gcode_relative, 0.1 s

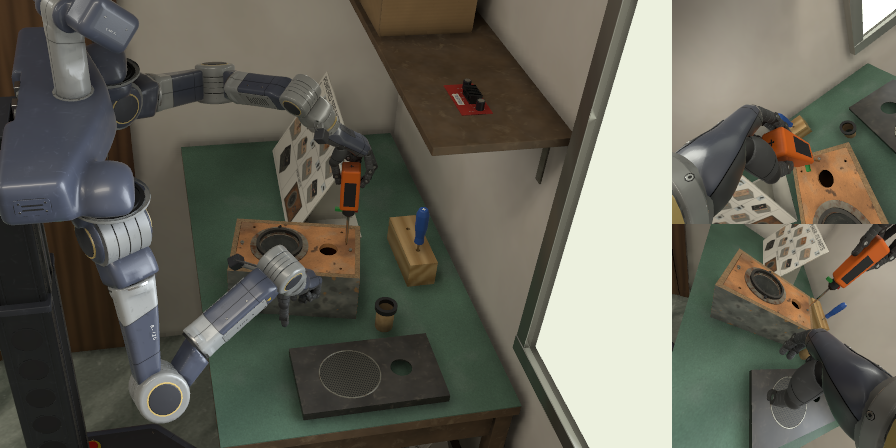R 409 -102 183, 0 0 -100, 51 86 0, 60, tips 15 9 124, 24 84 126, 6 85 126, -10 41 66, -21 40 59. L 578 119 334, 1 -4 -100, -100 4 -2, 34, tips 8 -21 123, 25 -68 125, 7 -72 125, -10 -43 56, -22 -41 51. Base. Camera 156 -1340 1415, 20 76 -62, 97 -22 6

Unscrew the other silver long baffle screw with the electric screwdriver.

T1 G91 G1 X0.1 Y-0.3 Z0.0 A0.0 B0.0 C0.0 S60.9
T2 G91 G1 X1.1 Y0.1 Z-0.1 A0.0 B0.0 C0.0 S19.5
